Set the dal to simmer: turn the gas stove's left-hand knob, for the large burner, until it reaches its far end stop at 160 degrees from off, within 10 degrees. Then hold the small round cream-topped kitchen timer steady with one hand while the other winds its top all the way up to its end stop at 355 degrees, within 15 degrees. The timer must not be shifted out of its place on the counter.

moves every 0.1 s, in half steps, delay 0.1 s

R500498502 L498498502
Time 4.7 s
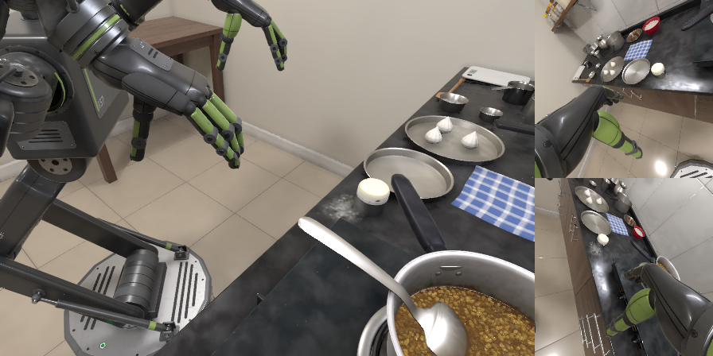C537 R472551334501600499600499509096t515488623i521606624m504606625r487607622l472604602e400540286 L490549409499600500400499490096t515512623i521394624m504394625r487393622l472396602e454506483

hold
R498496504i501500500r500489501l500498501
R498496504i502500500m501500500r500458494l502476507
Ri502500500m502500500r502437467l506446496
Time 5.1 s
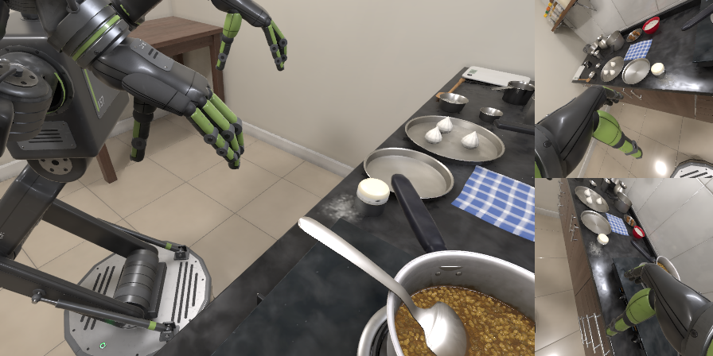C537 R472550334501600499600499509096t515488623i522605624m504606625r487599622l472602603e400540286 L490549409499600500400499490096t515512623i521394624m504394625r487393622l472396602e454506483

Rm502500500r503449447l507439468
Rr502477457l505461455
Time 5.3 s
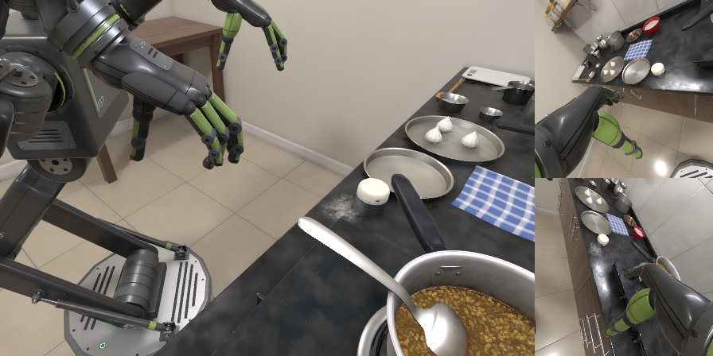C537 R472550334501600499600499509096t515488623i523605624m506606625r489543590l477550597e400540286 L490549409499600500400499490096t515512623i521394624m504394625r487393622l472396602e454506483

Rl501489465
Rr500500496l500500486
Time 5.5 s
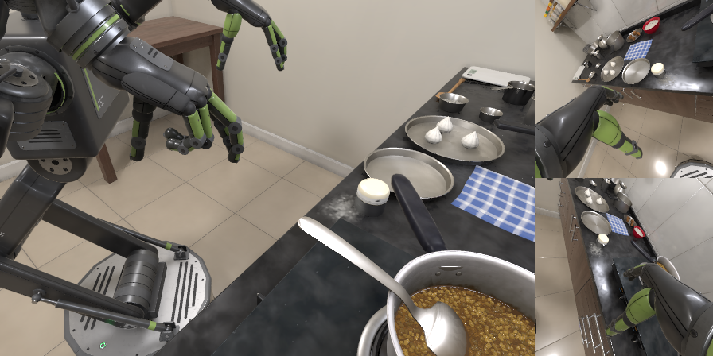C537 R472550334501600499600499509096t515488623i523606624m506606625r490539571l479538566e400540286 L490549409499600500400499490096t515512623i521394624m504394625r487393622l472396602e454506483

Rr500500498l501500496
Rr500500498l501500498 Lt507496501i500497499m500499500
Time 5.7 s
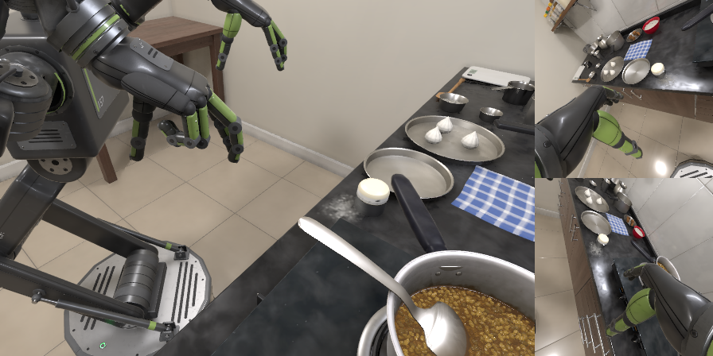C537 R472550334501600499600499509096t515488623i523606624m506606625r490539570l478538563e400540286 L490549409499600500400499490096t515512623i521394624m504394625r487393622l472396602e454506483

Rr500500498l501500498 Lt537474501i501491496m500491499r500496499
Rr500500498 Lt558443487i503475486m500478495r499487495l497496497
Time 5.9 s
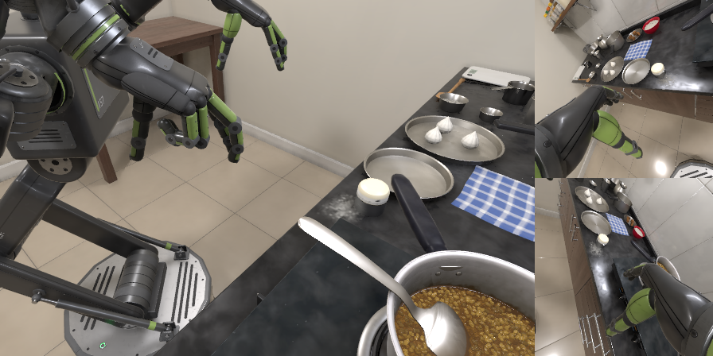C537 R472550334501600499600499509096t515488623i523606624m506606625r490539569l479538562e400540286 L490549409499600500400499490096t520509624i521393624m504393625r487393622l472396602e454506483

Rr500500498l500500499 Lt550418467i505470479m500461483r497472485l494491493
Lt510412453i505472478m500465479r496470480l490484486
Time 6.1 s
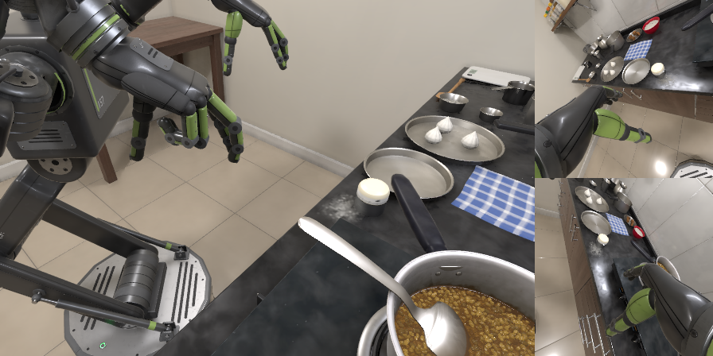C537 R472550334501600499600499509096t515488623i523606624m506606625r490539568l479538561e400540286 L490549409499600500400499490074t575460612i524373613m504369620r486378616l470394601e454506483

Rr500501499l500501499 Lt485439464i503484485r496479484l491484485
Rr500501499 Lm501491491r498490490l494489489
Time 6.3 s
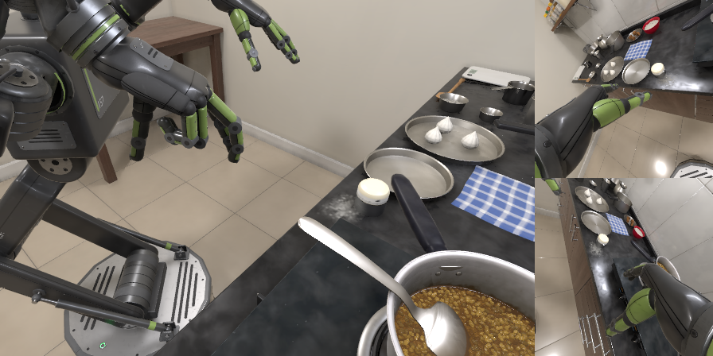C537 R472550334501600499600499509096t515488623i523606624m506606625r490539567l479538560e400540286 L490549409499600500400499490038t571408580i527360601m504350605r483360602l463383592e455506483

Lt487490495i500497496r499495495l497495494
Rt500501500i501499500m500499500 Lt492496499l498497496
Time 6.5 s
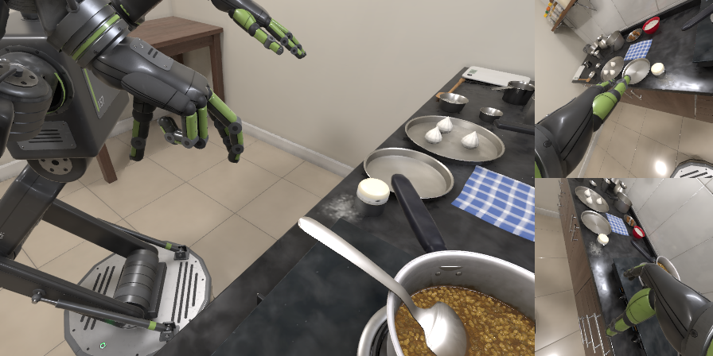C537 R472550334501600499600499509096t515488623i523606624m506606625r490540566l479539560e400540286 L490549409499600500400499490032t560399576i527357598m505347602r483357599l461379588e454506483

R504508500498496500500t500512501i500485501m500488500 L500504502498502498500l499497496
R510526499494488498500i500485501 L502514502496506498500i500500499l499498497
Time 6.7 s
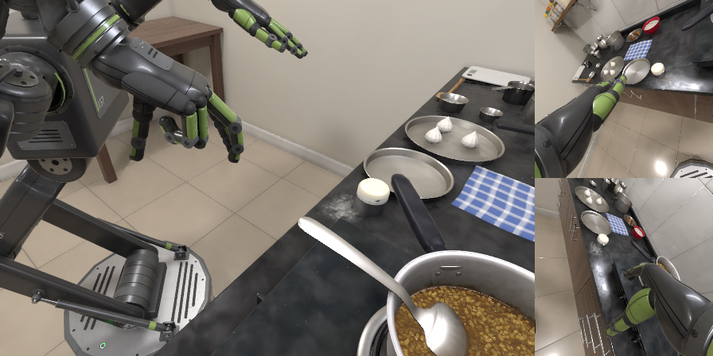C537 R472551334501600499600499509096t515488623i524604625m506606625r490540566l479539560e399540286 L490549409499600500400499491030t557398576i526359600m505347602r483355597l460379588e455507483

R518546498488482495500t500514501i500487500m500488500 L506528502494512496500t499499499l500498497
R524562496485476493500t500511500i500489500m500488500 L508540503491516493500i500499499
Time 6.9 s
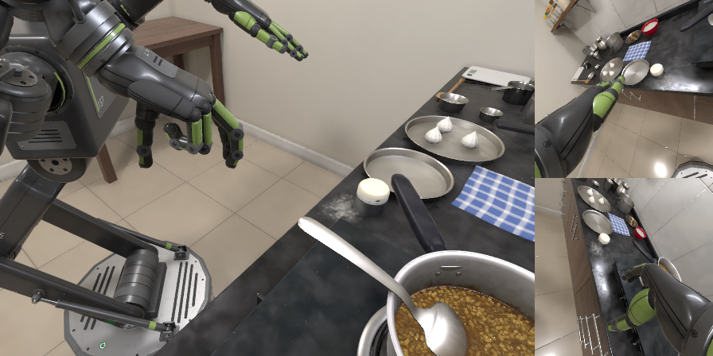C537 R475557333502600495599499517077t515500624i523590625m506594625r490540566l479539560e396538287 L491553409501600498400501495029t555397576i526361602m505347602r483355597l460379587e456509486

R528572496481472490500t500512500i500488500m500488500 L510548501491518491500t500499499i500499499
R529578494479470488500t500512500i500488500m500488500 L510552501491520491500i501496495l499498497
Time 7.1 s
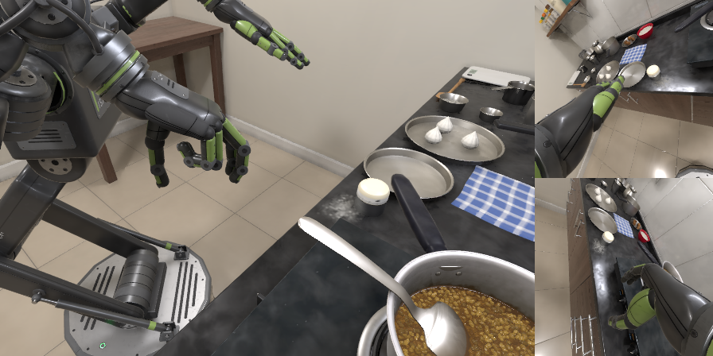C537 R478565332506599488596497528062t515508624i523583625m506586625r490540566l479539560e394537287 L492558408504600494400504502028t555396575i526360601m505347602r483355597l461379587e457513489

R527578492479470484500t500511500i500488500m500488500 L512554499491522489500
R525574494478472480500t500510500i500489500m500488500 L514556501493522487500
